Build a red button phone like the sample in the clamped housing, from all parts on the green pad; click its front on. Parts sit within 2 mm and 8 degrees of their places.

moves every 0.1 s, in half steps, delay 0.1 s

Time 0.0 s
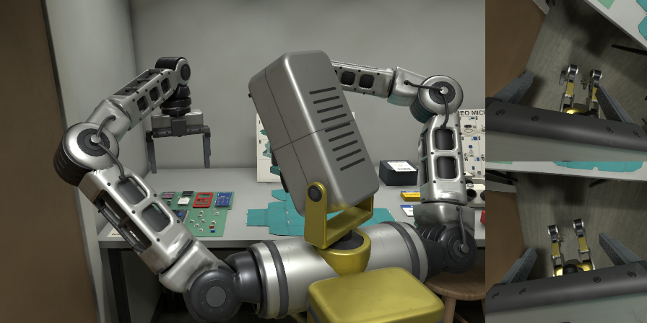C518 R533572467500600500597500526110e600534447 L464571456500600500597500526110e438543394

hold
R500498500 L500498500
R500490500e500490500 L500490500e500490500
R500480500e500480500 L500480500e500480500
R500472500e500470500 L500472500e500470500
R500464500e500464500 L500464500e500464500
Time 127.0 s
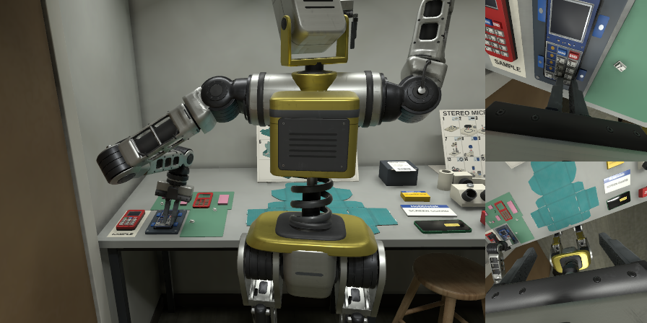C518 R565510541500600500599500484110e618472496 L437640525476595480597523495012e423572472

L500502500521502496500
L498500498521502498500
L500500498515502499500
hold
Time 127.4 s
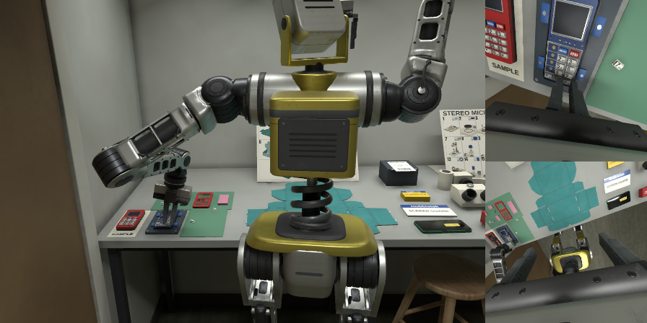C518 R565510541500600500599500484110e618472496 L437641524478597495598522497012e424571462

hold
hold
L502500498
hold
hold
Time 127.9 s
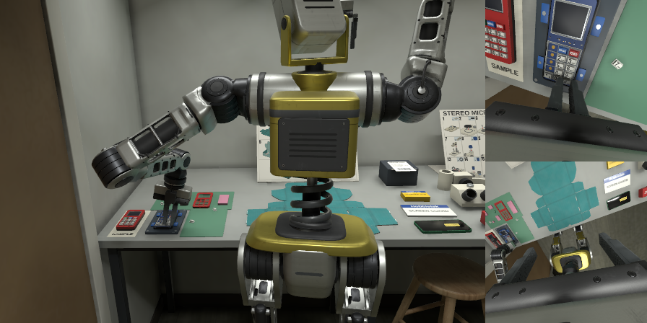C518 R565510541500600500599500484110e618472496 L437641524478597496598522496012e424570461

hold
L500500500500500500508
hold
hold
hold
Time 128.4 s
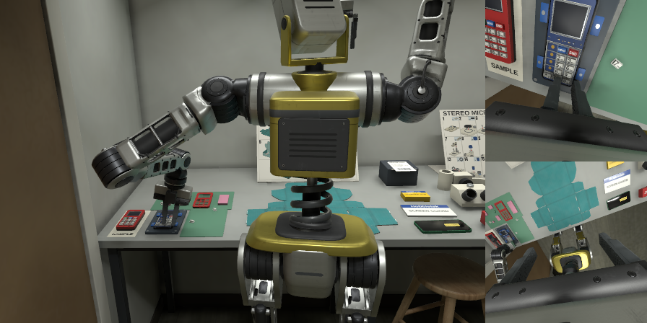C518 R565510541500600500599500484110e618472496 L437641524478597496598522496020e424570461

L500494500
L500482500
L509476506501506496500
L523476517503518488500
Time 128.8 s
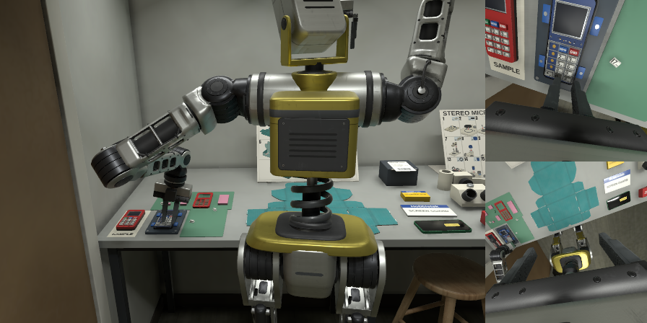C518 R565510541500600500599500484110e618472496 L437638524478598496598521496020e424570460

L544484534500530482500
L565492551498536479500
L566506553498536479500
L553520540498534479500
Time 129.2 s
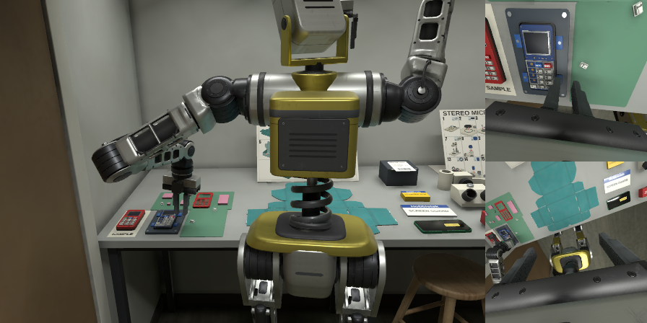C518 R565510541500600500599500484110e618472496 L448635533491600500596508474020e422569467

L534524524499524485500
L518522512
L509516506500502498500
hold
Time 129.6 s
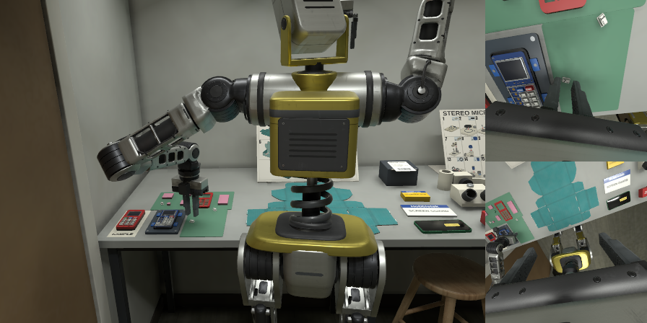C518 R565510541500600500599500484110e618472496 L455640538500600500592500461020e422571475

hold
hold
L500516498
L500530498500502500500
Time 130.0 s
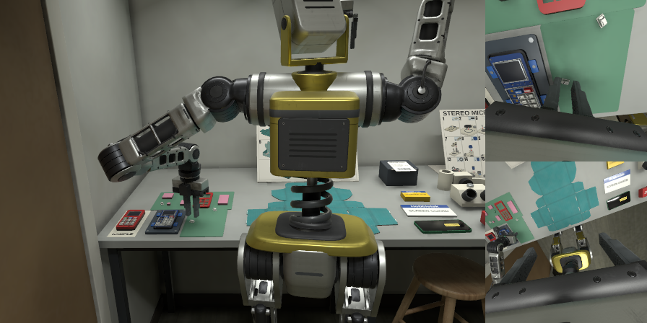C518 R565510541500600500599500484110e618472496 L455641538500600500592500460020e422572475

L500522500
hold
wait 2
L500500500500500500497
hold
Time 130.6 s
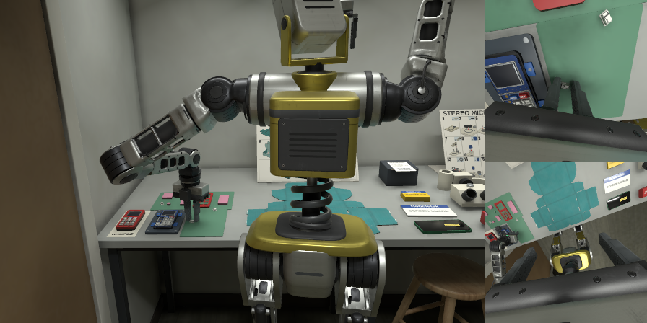C518 R565510541500600500599500484110e618472496 L455645538500600500591500460020e423573475

L500500500500500500497
L500500500500500500497
L500500500500500500497
L500500500500500500497
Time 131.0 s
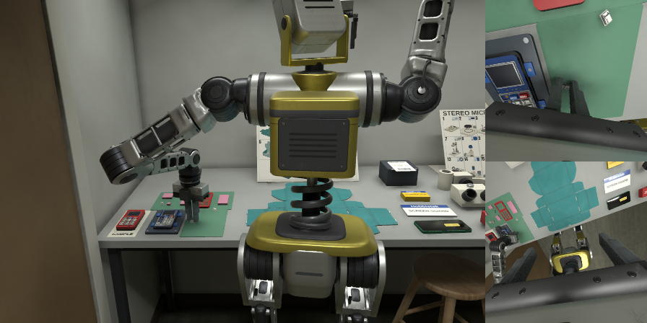C518 R565510541500600500599500484110e618472496 L455645538500600500591500460012e423573475

L500500500500500500497
hold
L500492500
L500480500
L490466498501496496500
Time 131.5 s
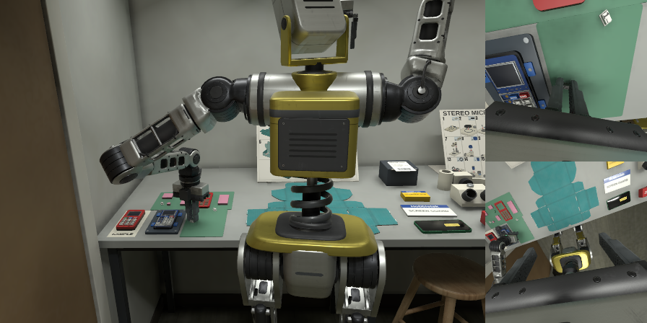C518 R565510542500600500599500484110e618472496 L455644538500600500591500460012e423573475

L477454493505486489500
L458460487508478481500
L437480480511474478500
L423494479515472477500
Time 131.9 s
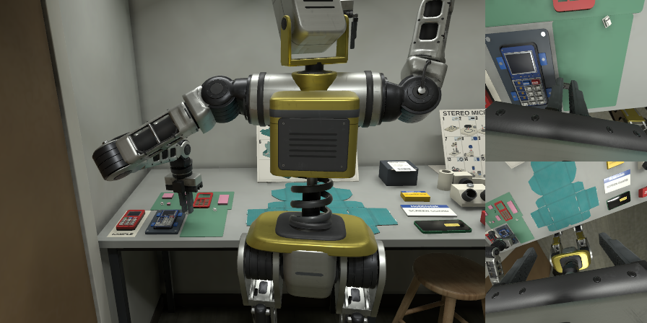C518 R565510542500600500599500484110e618472496 L450636536507600504595494468012e421569467

L417502478517470477500e547524418
L427506480516472481500e553538438
L448508484514476485500
L467510491510482490500
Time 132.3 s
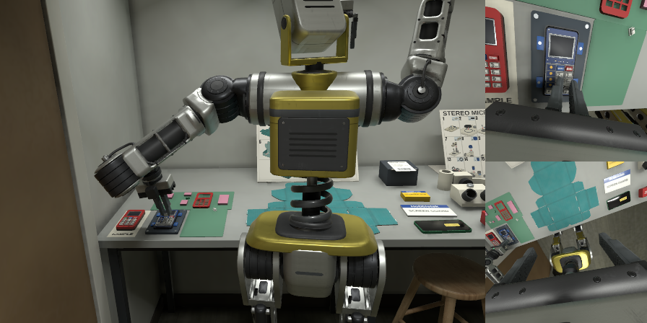C518 R565510541500600500599500484110e618472496 L433635531522596519597480487012e431573450

L483512494
L494512499
hold
L500502500
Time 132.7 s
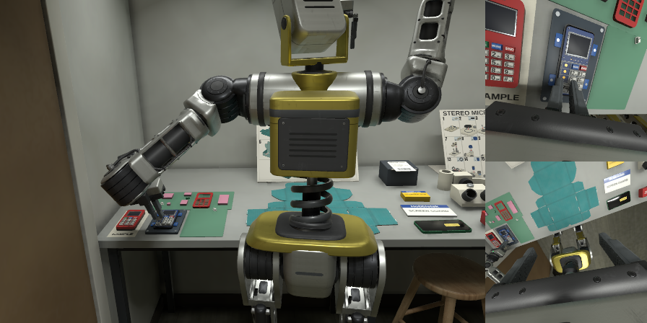C518 R565510541500600500599500484110e618472496 L428638530525594525597476494012e434575447

hold
hold
L500506500
L500512500498500500500
L500510500
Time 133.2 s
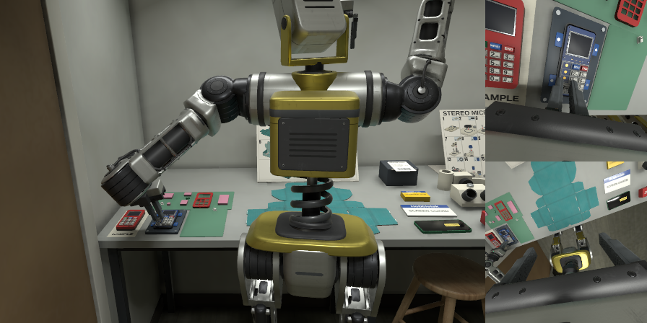C518 R565510541500600500599500484110e618472496 L428639530524594525597476494012e434576447

L500506500
L500504498
L498502498
L498502498494500501500
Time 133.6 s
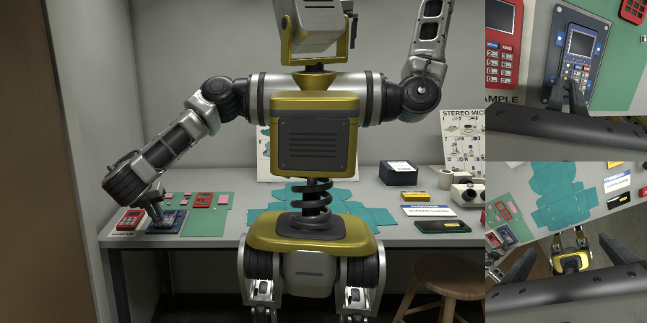C518 R565510541500600500599500484110e618472496 L428640530524594524597476494012e434576448

L500502500487500501500
L500502500481502504500
L500502500479502504500
L500502502479502504500
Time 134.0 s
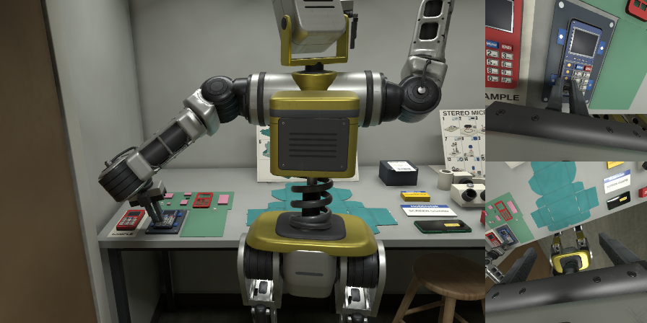C518 R565510542500600500599500484110e618472496 L428640530523596514597477496012e431575451

L500500502483502502500
L500500502489502502500
L500500502
hold
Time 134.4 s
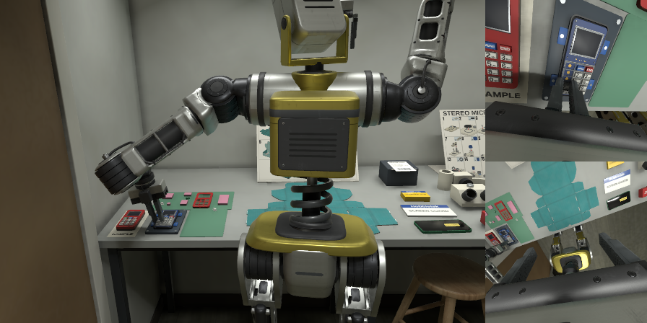C518 R565510542500600500599500484110e618472496 L428641530521598503598479497012e427573458

hold
L500500500500500500508
hold
hold
hold
